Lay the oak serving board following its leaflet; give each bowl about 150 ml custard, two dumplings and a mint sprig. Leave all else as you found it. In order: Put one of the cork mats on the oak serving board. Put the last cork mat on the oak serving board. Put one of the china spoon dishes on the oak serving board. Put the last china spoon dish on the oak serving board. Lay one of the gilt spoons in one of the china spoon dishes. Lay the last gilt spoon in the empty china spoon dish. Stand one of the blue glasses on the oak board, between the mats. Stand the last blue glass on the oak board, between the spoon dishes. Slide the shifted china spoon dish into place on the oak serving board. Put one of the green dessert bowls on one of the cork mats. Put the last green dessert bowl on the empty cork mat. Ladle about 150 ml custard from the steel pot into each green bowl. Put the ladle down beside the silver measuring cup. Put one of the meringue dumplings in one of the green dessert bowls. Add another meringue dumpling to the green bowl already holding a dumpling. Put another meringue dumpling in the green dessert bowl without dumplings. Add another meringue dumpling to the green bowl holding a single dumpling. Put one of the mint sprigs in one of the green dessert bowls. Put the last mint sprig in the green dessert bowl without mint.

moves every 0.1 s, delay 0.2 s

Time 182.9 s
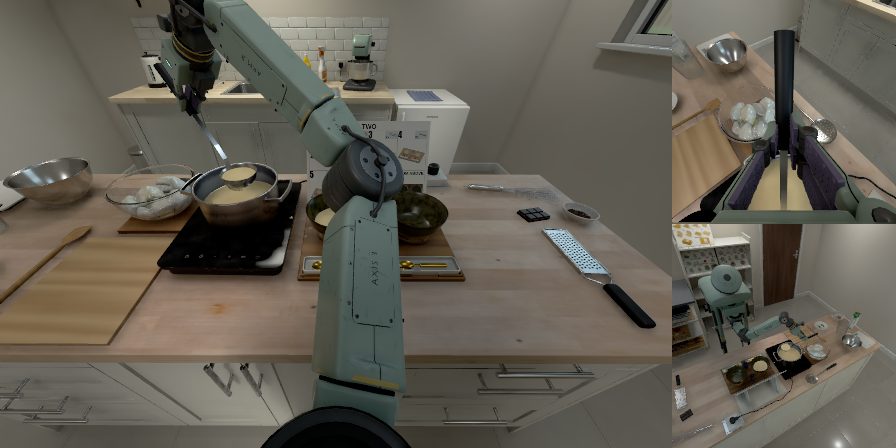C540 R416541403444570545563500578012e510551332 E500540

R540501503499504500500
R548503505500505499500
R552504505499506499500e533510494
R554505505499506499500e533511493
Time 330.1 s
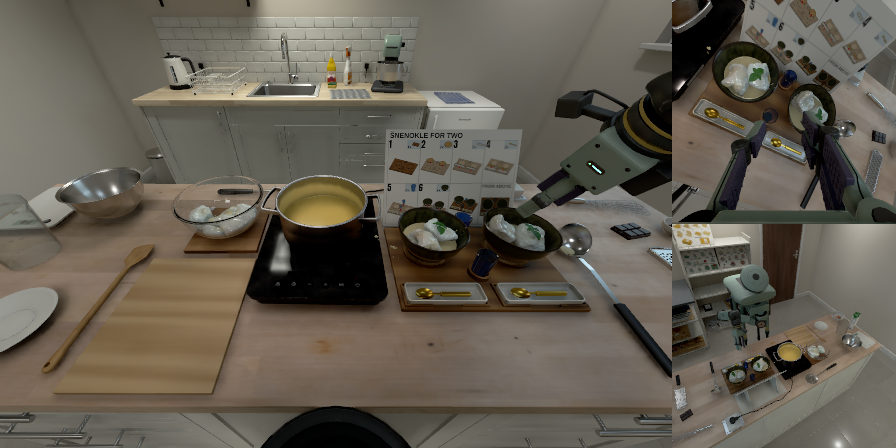C540 R579559331507587549586470541046e582557227 E500540

hold
hold
hold
hold
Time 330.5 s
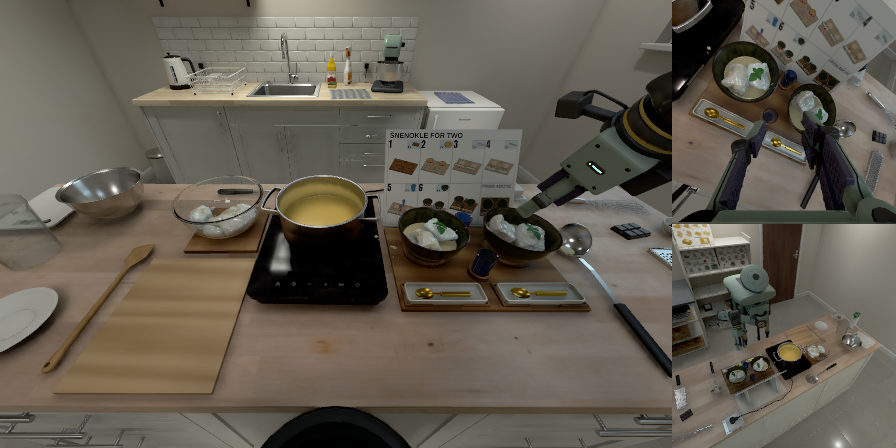C540 R580559331507587549586470541046e582557227 E500540

hold
hold
hold
hold
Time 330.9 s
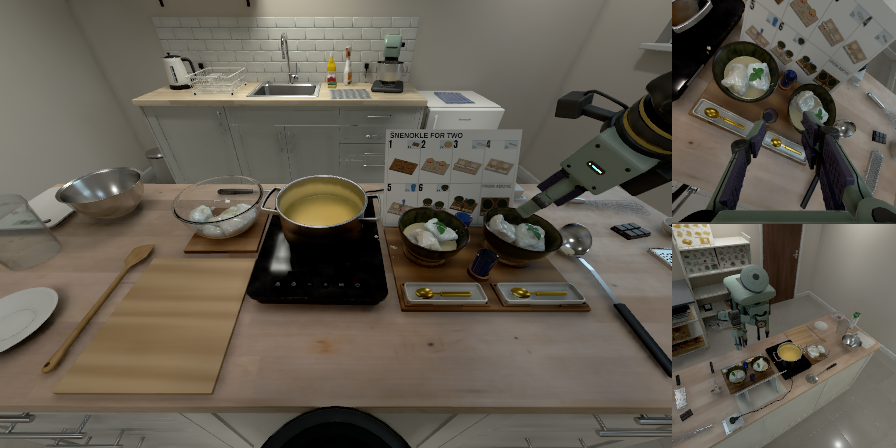C540 R580559331507587549586470541046e582557227 E500540

hold
hold
hold
hold
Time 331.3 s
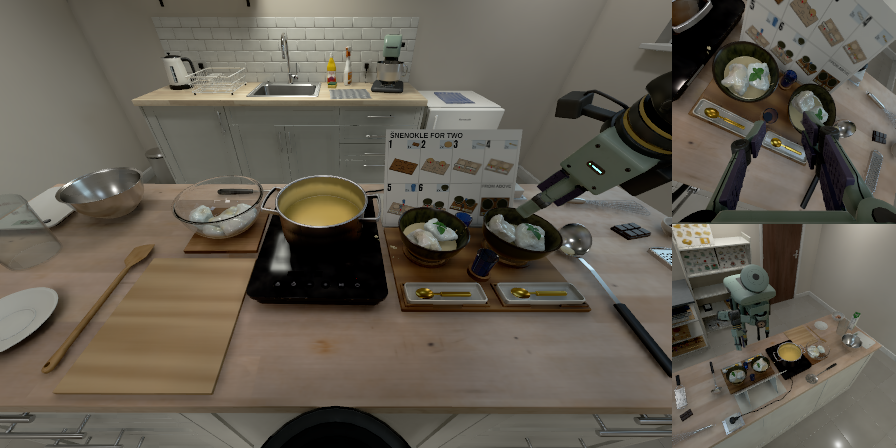C540 R580559331507587549586470541046e582557227 E500540

hold
hold
hold
hold
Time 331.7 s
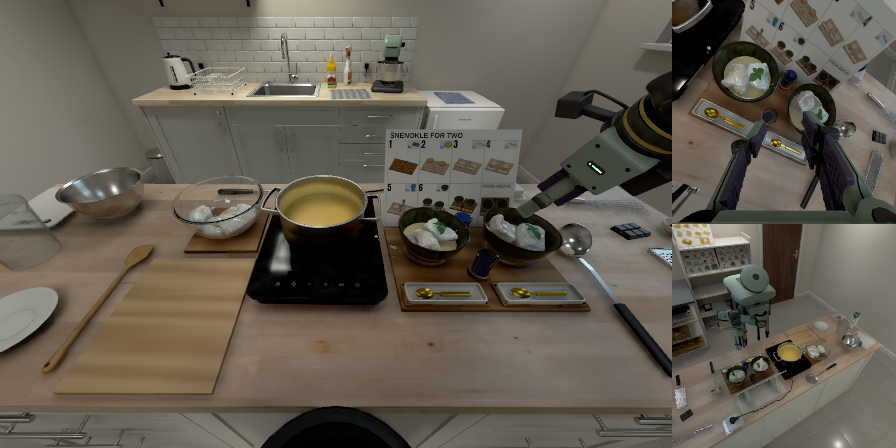C540 R580559331507587549586470541046e582557227 E500540

hold
hold
hold
hold
